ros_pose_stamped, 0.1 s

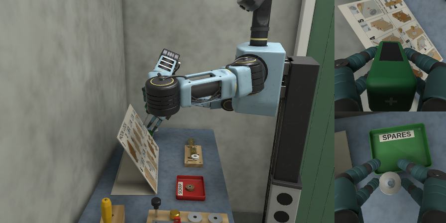R 590 -280 96, 55 6 -84, 12 -99 0, 24, tips 18 -22 130, 19 18 130, -19 25 131, -19 -26 131. L 452 59 360, 41 -29 -86, -81 31 -49, 35, tips 17 26 130, 19 -25 130, -19 -24 130, -19 24 130. Base. Camera 47 1083 706, 30 -89 -33, -95 -32 1
right_pose: {position: {x: 0.5902, y: -0.2797, z: 0.0956}, orientation: {x: -0.956, y: -0.056, z: -0.287, w: 0.014}}
right_gripper: {position: 0.0241}
right_thumb: {thumb_x: 0.0182, thumb_y: -0.0219, thumb_z: 0.1303}
right_index: {index_x: 0.0186, index_y: 0.0184, index_z: 0.1296}
right_middle: {middle_x: -0.0186, middle_y: 0.0253, middle_z: 0.1307}
right_ring: {ring_x: -0.0186, ring_y: -0.0257, ring_z: 0.1311}
left_pose: {position: {x: 0.4516, y: 0.0588, z: 0.3604}, orientation: {x: -0.534, y: 0.805, z: -0.243, w: 0.095}}
left_gripper: {position: 0.0351}
left_thumb: {thumb_x: 0.0174, thumb_y: 0.0260, thumb_z: 0.1301}
left_index: {index_x: 0.0186, index_y: -0.0253, index_z: 0.1301}
left_middle: {middle_x: -0.0186, middle_y: -0.0242, middle_z: 0.1300}
left_ring: {ring_x: -0.0186, ring_y: 0.0237, ring_z: 0.1297}
base: {forward: 0.0000, left: 0.0000, turn_left: 0.000}

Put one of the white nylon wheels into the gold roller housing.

right_pose: {position: {x: 0.5225, y: -0.2609, z: 0.1019}, orientation: {x: -0.956, y: -0.076, z: -0.284, w: 0.024}}
right_gripper: {position: 0.0243}
right_thumb: {thumb_x: 0.0182, thumb_y: -0.0227, thumb_z: 0.1295}
right_index: {index_x: 0.0186, index_y: 0.0187, index_z: 0.1290}
right_middle: {middle_x: -0.0186, middle_y: 0.0181, middle_z: 0.1292}
right_ring: {ring_x: -0.0186, ring_y: -0.0177, ring_z: 0.1293}
left_pose: {position: {x: 0.4513, y: 0.0589, z: 0.3613}, orientation: {x: -0.534, y: 0.804, z: -0.243, w: 0.095}}
left_gripper: {position: 0.0201}
left_thumb: {thumb_x: 0.0172, thumb_y: 0.0020, thumb_z: 0.1217}
left_index: {index_x: 0.0236, index_y: 0.0127, index_z: 0.1101}
left_middle: {middle_x: -0.0126, middle_y: 0.0098, middle_z: 0.1140}
left_ring: {ring_x: -0.0126, ring_y: -0.0113, ring_z: 0.1108}
base: {forward: 0.0001, left: -0.0002, turn_left: 0.000}
